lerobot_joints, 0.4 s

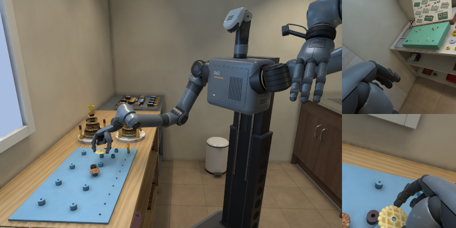R joints 17 14 -6 90 -11 -75 75, 646 -320 87, 26 19 -95, 55 -83 -2, 30, tips 17 15 123, 26 78 125, 6 45 65, -13 42 58. L joints 80 139 -62 114 -71 72 -160, 394 441 475, 0 0 -100, -94 -34 0, 96, tips 17 13 122, 29 -106 123, 6 -107 125, -18 -107 121. Torso joints 740. Base. Camera 1006 690 596, -59 -75 -30, -79 61 1
{"right_j1.pos": 16.9, "right_j2.pos": 14.0, "right_j3.pos": -6.4, "right_j4.pos": 90.0, "right_j5.pos": -11.4, "right_j6.pos": -75.1, "right_j7.pos": 74.8, "right_grip.pos": 31, "right_thumb_x.pos": 16.6, "right_thumb_y.pos": 14.8, "right_thumb_z.pos": 123.3, "right_index_x.pos": 26.4, "right_index_y.pos": 77.8, "right_index_z.pos": 124.8, "right_middle_x.pos": 5.6, "right_middle_y.pos": 44.8, "right_middle_z.pos": 65.1, "right_ring_x.pos": -13.4, "right_ring_y.pos": 41.6, "right_ring_z.pos": 58.2, "left_j1.pos": 80.1, "left_j2.pos": 139.4, "left_j3.pos": -61.7, "left_j4.pos": 113.8, "left_j5.pos": -71.3, "left_j6.pos": 71.6, "left_j7.pos": -160.0, "left_grip.pos": 100, "left_thumb_x.pos": 16.9, "left_thumb_y.pos": 12.6, "left_thumb_z.pos": 122.0, "left_index_x.pos": 29.1, "left_index_y.pos": -106.0, "left_index_z.pos": 123.5, "left_middle_x.pos": 5.6, "left_middle_y.pos": -106.9, "left_middle_z.pos": 124.6, "left_ring_x.pos": -18.0, "left_ring_y.pos": -107.0, "left_ring_z.pos": 121.0, "t1.pos": 739.7, "forward.pos": 0.0, "left.pos": 0.0, "turn_left.pos": 0.0}

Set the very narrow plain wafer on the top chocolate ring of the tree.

{"right_j1.pos": 7.7, "right_j2.pos": 20.0, "right_j3.pos": 1.5, "right_j4.pos": 108.1, "right_j5.pos": 0.1, "right_j6.pos": -80.4, "right_j7.pos": 60.8, "right_grip.pos": 16, "right_thumb_x.pos": 17.5, "right_thumb_y.pos": 20.8, "right_thumb_z.pos": 122.8, "right_index_x.pos": 26.4, "right_index_y.pos": 72.7, "right_index_z.pos": 124.2, "right_middle_x.pos": 5.6, "right_middle_y.pos": 44.8, "right_middle_z.pos": 65.0, "right_ring_x.pos": -13.3, "right_ring_y.pos": 41.6, "right_ring_z.pos": 58.1, "left_j1.pos": 80.1, "left_j2.pos": 139.3, "left_j3.pos": -61.8, "left_j4.pos": 113.7, "left_j5.pos": -71.3, "left_j6.pos": 71.6, "left_j7.pos": -160.1, "left_grip.pos": 100, "left_thumb_x.pos": 16.8, "left_thumb_y.pos": 12.6, "left_thumb_z.pos": 122.0, "left_index_x.pos": 29.1, "left_index_y.pos": -106.0, "left_index_z.pos": 123.5, "left_middle_x.pos": 5.6, "left_middle_y.pos": -106.9, "left_middle_z.pos": 124.6, "left_ring_x.pos": -18.0, "left_ring_y.pos": -107.0, "left_ring_z.pos": 121.0, "t1.pos": 739.4, "forward.pos": 0.0, "left.pos": 0.0, "turn_left.pos": 0.0}
